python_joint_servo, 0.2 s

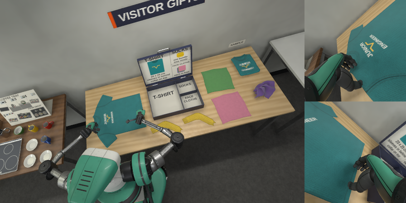R joints 61 60 -63 115 41 -69 56, 531 -212 843, 0 0 -100, 100 -1 0, 50, tips 15 14 124, 21 79 126, 4 79 125, -12 80 122, -28 82 109. L joints 82 62 -88 116 -136 63 -115, 527 206 845, 0 0 -100, -100 0 0, 50, tips 15 -14 124, 21 -80 125, 4 -79 125, -12 -80 122, -28 -82 109. Torso joints 220. Base. Camera -131 -415 2270, 48 4 -87, -20 -97 -16
right.servo_j([1.060, 1.047, -1.106, 2.004, 0.708, -1.196, 0.985])
right.gripper.move(0.050)
right.move_thumb(0.015, 0.014, 0.124)
right.move_index(0.021, 0.079, 0.126)
right.move_middle(0.004, 0.079, 0.125)
right.move_ring(-0.012, 0.080, 0.122)
right.move_little(-0.028, 0.082, 0.109)
left.servo_j([1.430, 1.090, -1.528, 2.022, -2.372, 1.093, -2.014])
left.gripper.move(0.050)
left.move_thumb(0.015, -0.014, 0.124)
left.move_index(0.021, -0.080, 0.125)
left.move_middle(0.004, -0.079, 0.125)
left.move_ring(-0.012, -0.080, 0.122)
left.move_little(-0.028, -0.082, 0.109)
torso.move(0.220)
base.move(0.000, 0.000, 0.000)

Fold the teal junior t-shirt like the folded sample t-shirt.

right.servo_j([1.054, 1.045, -1.109, 1.999, 0.699, -1.188, 0.987])
right.move_little(-0.027, 0.083, 0.109)
left.servo_j([1.419, 1.090, -1.530, 2.020, -2.387, 1.083, -1.996])
left.move_index(0.021, -0.079, 0.125)
left.move_little(-0.027, -0.082, 0.109)
